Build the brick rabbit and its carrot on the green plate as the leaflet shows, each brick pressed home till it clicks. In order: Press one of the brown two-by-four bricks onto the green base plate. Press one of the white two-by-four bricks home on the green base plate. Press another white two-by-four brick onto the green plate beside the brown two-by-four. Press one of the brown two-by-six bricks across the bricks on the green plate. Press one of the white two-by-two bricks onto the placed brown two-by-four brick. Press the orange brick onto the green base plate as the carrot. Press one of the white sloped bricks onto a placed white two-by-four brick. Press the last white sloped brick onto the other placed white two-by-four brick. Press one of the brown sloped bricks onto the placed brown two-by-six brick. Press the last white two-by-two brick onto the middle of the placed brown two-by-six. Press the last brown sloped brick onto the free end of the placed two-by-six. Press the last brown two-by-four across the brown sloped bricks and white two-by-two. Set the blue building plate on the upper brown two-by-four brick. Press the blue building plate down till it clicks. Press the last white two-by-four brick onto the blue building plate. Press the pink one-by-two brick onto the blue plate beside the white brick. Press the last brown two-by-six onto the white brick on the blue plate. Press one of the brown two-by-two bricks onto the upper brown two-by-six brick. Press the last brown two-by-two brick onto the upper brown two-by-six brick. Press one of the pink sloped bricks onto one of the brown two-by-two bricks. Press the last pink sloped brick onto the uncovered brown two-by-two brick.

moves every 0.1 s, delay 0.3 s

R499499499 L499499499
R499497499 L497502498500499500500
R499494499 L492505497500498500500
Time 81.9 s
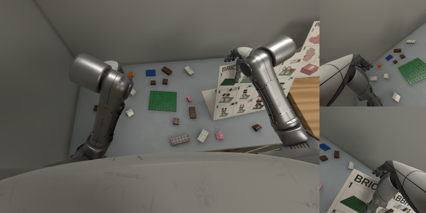C563 R582629362500600500494500600103t509490633i525612635m507613635r489613631e613617264 L459617333500600500507500400103t509510633i525388635m506387635r489387631e436634260 E496563

R499487499 L483512495500494500500
R500478500 L474519492500491500500
R500468502 L464527490500487500500
R501459504 L458531489500485500500e479506459
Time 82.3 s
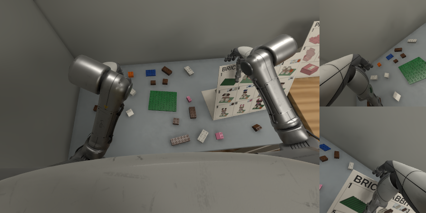C564 R582627362500600500493500600103t509490633i525612635m507613635r489613631e613617265 L457618333500600500509500400103t509510633i525388635m506387635r489387631e435634259 E496563

R502453506 L455534488501484500500e467501458
R503450508500501500500 L455535488501484500500e469499459
R504454511 L455535487500484500500e481499460
R505463514500501500500e507476528 L455534487500484500500e491499463
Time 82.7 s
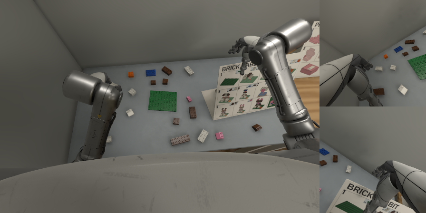C563 R583612364500600500494500600103t509490633i525612635m507613635r489613631e616611274 L440632329500600500530500404103t509510633i525388635m506387635r489387631e425637241 E496563

R506476513e511477519 L455534488500484501500e495498466
R505486510500501500500e512481510 L456535488501483501500e497497470
R503494506e508488504 L458533489501484500500
L462529489501486500500
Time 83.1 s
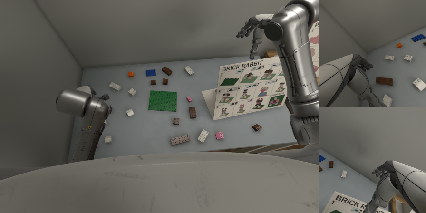C563 R585597369500600500495500600103t509490633i525612635m507613635r489613631e618604284 L424644325501600500548499412103t509510633i525388635m506387635r489387631e421636229 E496563

R500499500 L471522492500490501500
L481514494500493501500
L490507497
L496503498500498500500
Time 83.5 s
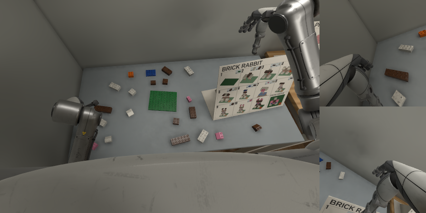C563 R586595372500600500495500600103t509490633i525612635m507613635r489613631e621599286 L407658320501600500566500425103t509510633i525388635m506387635r489387631e420635217 E496563

hold
hold
hold
hold
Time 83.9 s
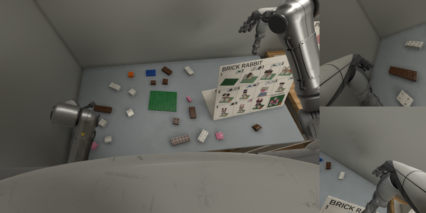C563 R586595372500600500495500600103t509490633i525612635m507613635r489613631e621599286 L404660319500600500569500427103t509510633i525388635m506387635r489387631e420635216 E496563

hold
R499498498 L499499499
hold
R499498498
hold
L500499499
B500499499
B497494491
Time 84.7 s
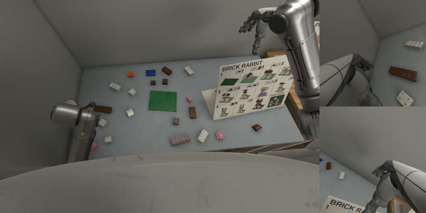C563 R586595371500600500495500600103t509490633i525612635m507613635r489613631e621599286 L404660319500600500569500427103t509510633i525388635m506387635r489387631e420635216 E496563

B491486477
B484477461
B478468447
B473461436
B470457429
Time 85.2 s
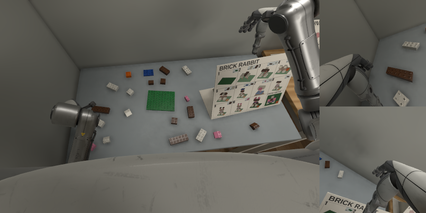C564 R586595371500600499496501600103t509490633i525612635m507613635r489613631e626599282 L405661319501600500569499427103t509510633i525388635m506387635r489387631e423635216 E496563

B469455425
B468455424
B469457426
B473461434
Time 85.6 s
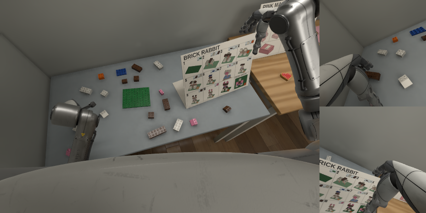C564 R586595371500600500496500600103t509490633i525612635m507613635r489613631e621599285 L404660319500600500569500427103t509510633i525388635m506387635r489387631e420635216 E496563

B478467444
R496499500500500499500 B483474458
B489484473
B497493487
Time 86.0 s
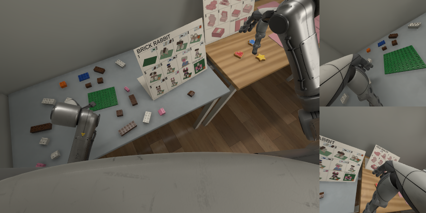C563 R585595371499600500495500600103t509490633i525612635m507613635r489613631e620599286 L404660319500600500569500427103t509510633i525388635m506387635r489387631e419635217 E496563

B505495485
B514492471
B522486453
B526483443
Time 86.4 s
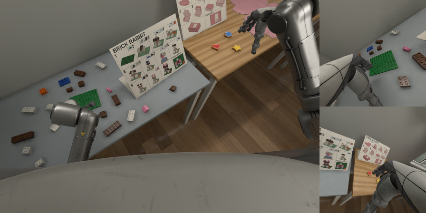C563 R585595372500600500495500600103t509490633i525612635m507613635r489613631e621599287 L403660320500600500569500427103t509510633i525388635m506387635r489387631e419635219 E496563

B526482443
B522485453
B514491470
hold
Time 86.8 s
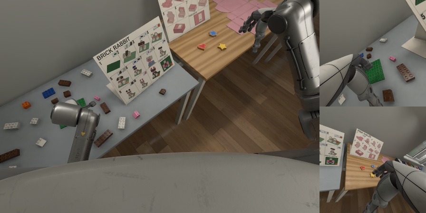C563 R586595372500600500496500600103t509490633i525612635m507613635r489613631e622599287 L405660320501600500569500427103t509510633i525388635m506387635r489387631e421635217 E496563

hold
hold
hold
hold
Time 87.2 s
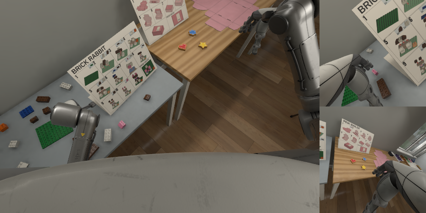C564 R585596371500600500495500600103t509490633i525612635m507613635r489613631e620599285 L404660318500600500569500427103t509510633i525388635m506387635r489387631e419635215 E496563

hold
hold
hold
E501500
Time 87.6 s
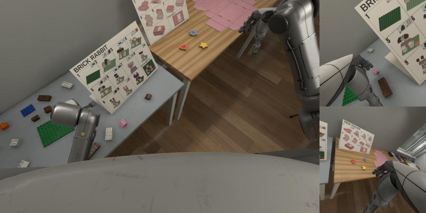C564 R586595371500600500495500600103t509490633i525612635m507613635r489613631e621599286 L404660319500600500569500427103t509510633i525388635m506387635r489387631e420635217 E496563

E515498
E541494
E576489
E609485
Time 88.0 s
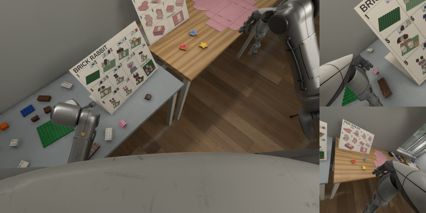C563 R586595371500600500496500600103t509490633i525612635m507613635r489613631e622599286 L405660320500600500569500427103t509510633i525388635m506387635r489387631e420635217 E497563

E634481
E645480
E642480
E624482
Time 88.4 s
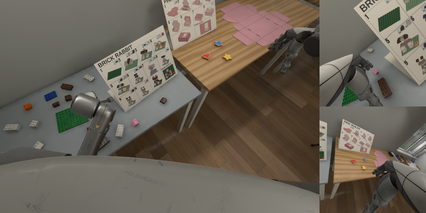C562 R616596346500600500519500598103t509490633i525612635m507613635r489613631e631599255 L428661339500600500549500413103t509510633i525388635m506387635r489387631e418636235 E510561

E594486
E557492
hold
hold
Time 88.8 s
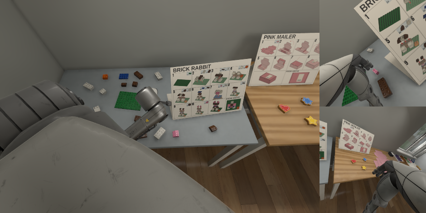C557 R660598261500600500570500571103t509490633i525612635m507613635r489613631e622601177 L499662358500600500494500400103t509510633i525388635m506387635r489387631e434637277 E544557

hold
hold
hold
hold
